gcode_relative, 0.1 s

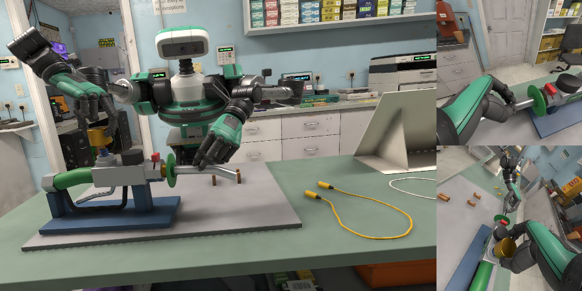R 665 -162 238, 0 0 -100, 19 98 0, 39, tips 15 19 124, 24 74 125, 6 73 125, -10 43 56, -22 42 51. L 681 63 144, 3 -60 -80, -100 5 -7, 5, tips 16 -33 124, 23 -50 124, 6 -57 125, -10 -41 60, -22 -41 54. Base. Camera 1233 111 329, -97 0 -26, 2 100 -9

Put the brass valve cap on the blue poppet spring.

T1 G91 G1 X0.0 Y0.0 Z0.0 A0.0 B0.0 C0.0 S24.6
T2 G91 G1 X0.0 Y0.0 Z0.0 A0.0 B0.0 C0.0 S10.8
T2 M100 (middle) 0.0 -2.4 0.1
